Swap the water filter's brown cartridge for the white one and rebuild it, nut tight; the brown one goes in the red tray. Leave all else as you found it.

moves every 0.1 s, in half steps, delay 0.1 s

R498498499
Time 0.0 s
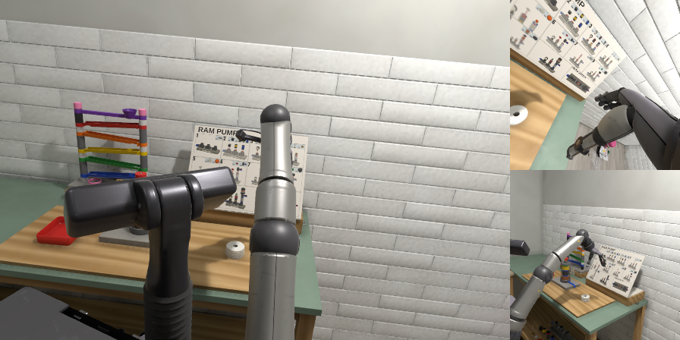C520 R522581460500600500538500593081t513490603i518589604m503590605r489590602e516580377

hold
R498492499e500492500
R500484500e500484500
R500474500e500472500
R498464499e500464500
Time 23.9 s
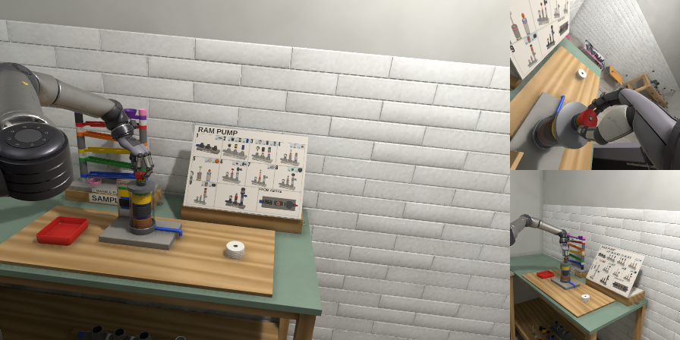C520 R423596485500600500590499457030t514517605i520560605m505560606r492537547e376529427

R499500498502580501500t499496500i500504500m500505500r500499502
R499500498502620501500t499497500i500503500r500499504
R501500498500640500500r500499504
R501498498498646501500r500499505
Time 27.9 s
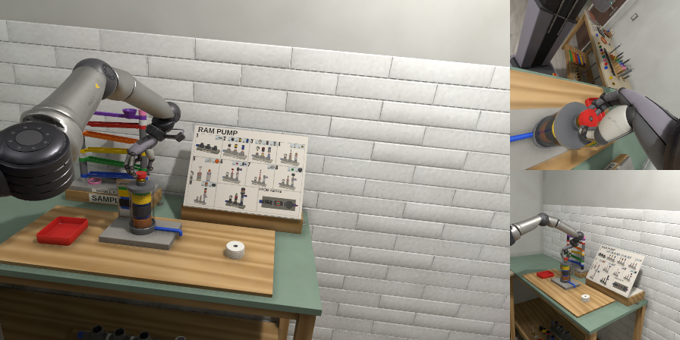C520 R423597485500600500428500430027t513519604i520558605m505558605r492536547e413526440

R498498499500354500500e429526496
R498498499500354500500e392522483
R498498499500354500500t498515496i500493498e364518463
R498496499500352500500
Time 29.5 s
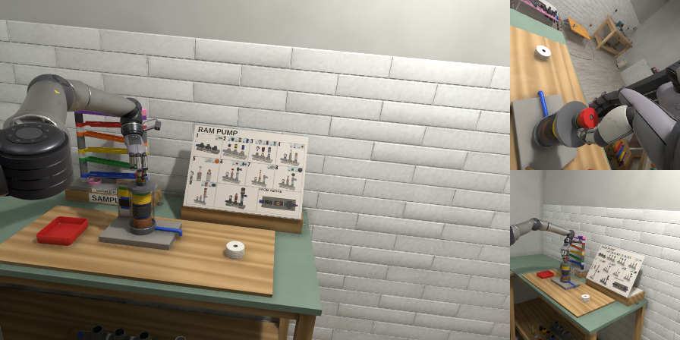C520 R422597486501600500532500405038t512514604i520564605m505565605r492534551e393535438

R499496496500648500500r500500503e574482514
R499496498501646502500
R497496497501646502500e532440489
R497496497501646502500
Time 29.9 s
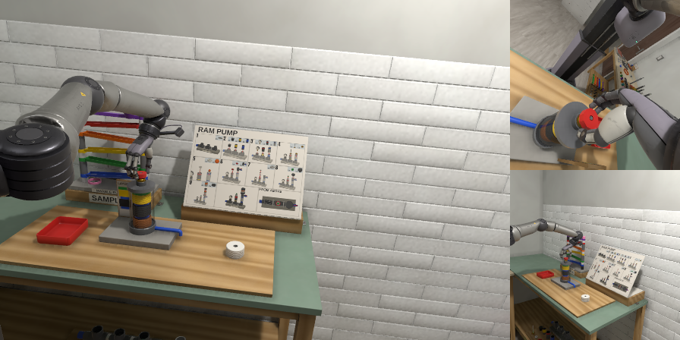C520 R423597485501600500446501416039t512514604i520565605m505565605r492534555e406533441

R497496497500646500500
R497498497500646500500
R499498498500646500500
R499498498500646500500
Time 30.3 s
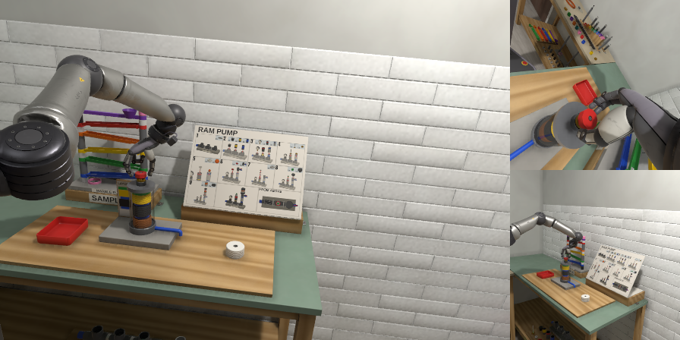C520 R422596485500600500401500490039t512514604i520565605m505565605r492534555e405522437

R499498496500646500500
R499498496500646500500
R499498496499646498500
R501498498500644500500t500505500i500495500m501495500e440458435
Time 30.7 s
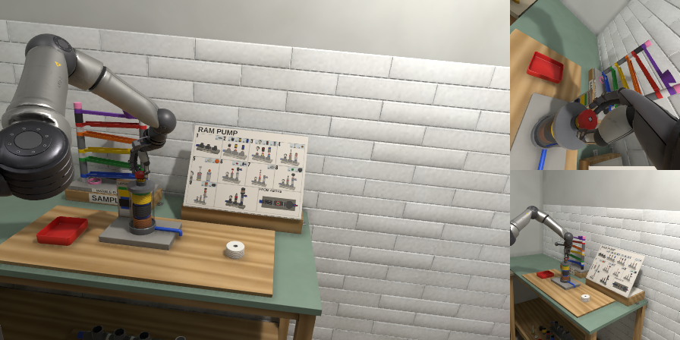C520 R422596486500600500430500572039t512514604i520565605m505565605r492534555e394513429

R501498498502642499500e485434434
R501496496502622499500m500495500e516432444
R501496496499578498500t501500500i500498500m500498500
Rt501504500
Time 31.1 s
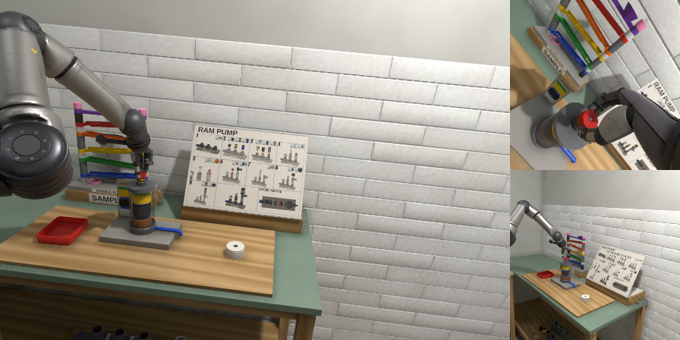C520 R422596485499600500508500600031t512517604i520560605m506560605r492534555e388504418

Rt501510498i500496499m500495498r500500498
Rt501515496i499493498m499493497
R499498498502500499500t501514497r500500497
Rt501515497i499493499m500492498
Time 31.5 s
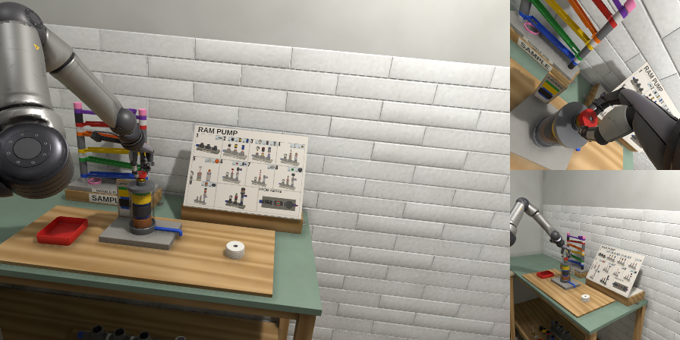C520 R422596485500600500523500597027t513519604i520559605m505559605r492534554e390502417

Rr500500498
Rr500500498
R499498498500482500500r500500498
R499498498498436501500
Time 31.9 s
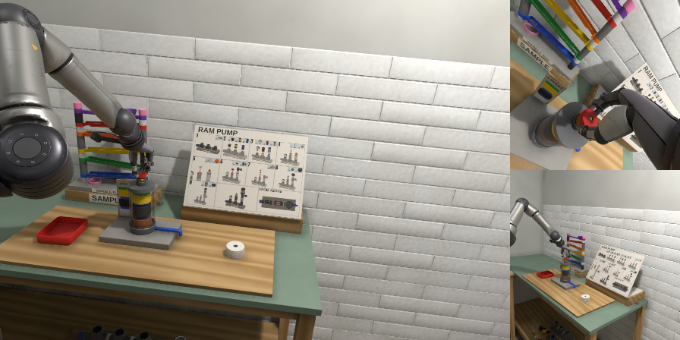C520 R422596485500600500523500597027t513519604i520559605m506559605r492534551e389502417

R500498500498390501500r500500498
R500498500500362500500
R499498498500354500500
R498498499500354500500t500515496r500501499
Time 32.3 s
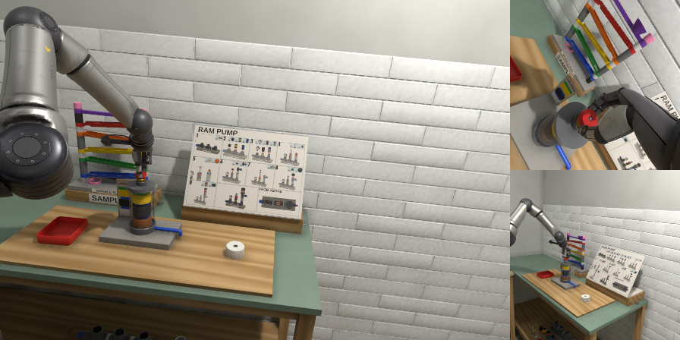C520 R422596485500600499471501596027t513519605i520558605m506558605r492534549e397503422

R498498499500354500500
R498498499501354502500
R499498498500352500500
R499498498498352501500t499516496m500494498r500501499
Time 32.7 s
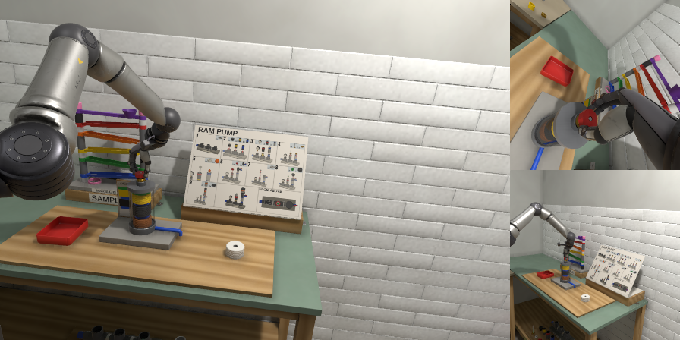C520 R422596485501600500407500537027t513519605i520558605m505558605r492535548e410509431

R498498499498352501500
R498498499498354501500
R498498499500354500500
R498498499500354500500
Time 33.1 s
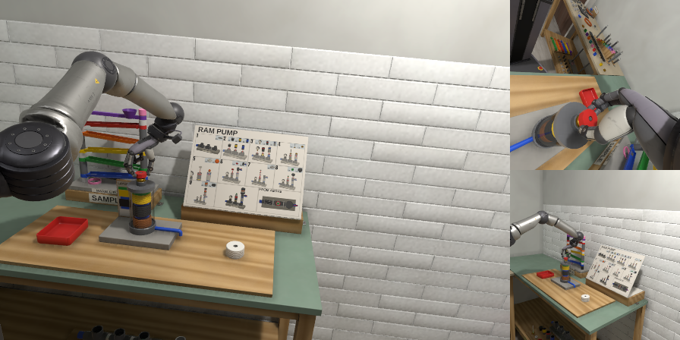C520 R423596485500600500414500450027t513519604i520558605m506559605r492536547e414522438

R498498499500354500500
R498500499500354500500e429528498
R498500499500354500500e395520484
R497500497500354500500e365518467
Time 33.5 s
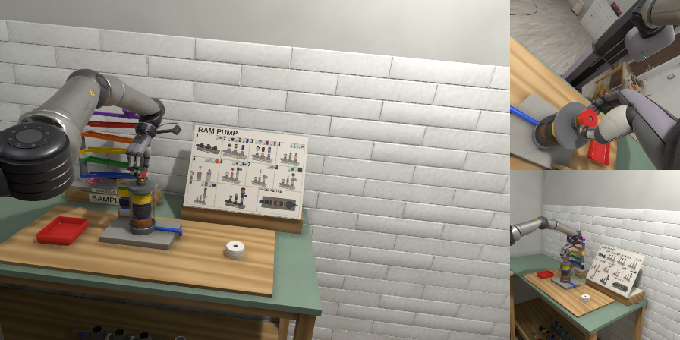C520 R423596485500600500485500401027t513519604i520558605m506559605r492536547e407531441

R497498497500354500500
R498498499500354500500
R499498496500370500500t500509498i500496499m500496499
R499498496499412498500t500501500i500499500m500499500
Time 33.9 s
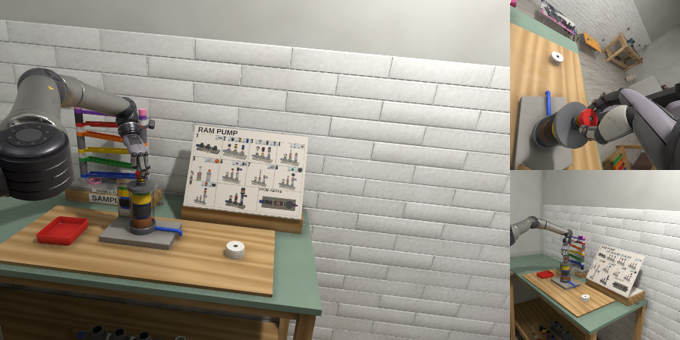C520 R423596485500600500568500426027t513520604i520559605m506559605r492536547e385531433

R499498496499456498500t500499500i500501500m500501500
R499498498500490500500t499498500i500502500m500503500
R499498498502522499500t499497500i500503500m500504500
R499500498502570501500t499496500i500505500m500505500r500499501
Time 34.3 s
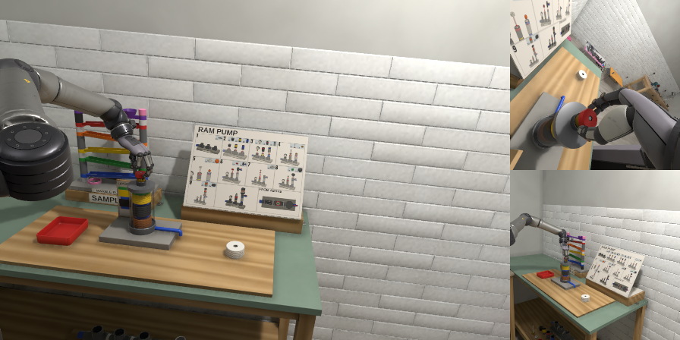C520 R422596485501600499591499458031t514517605i520560605m506561605r492536547e377527427

R499500498502614499500m500503500r500499504
R502500499500638500500r500498505
R502498499500646500500r500498505
R501498498500646500500r500499504
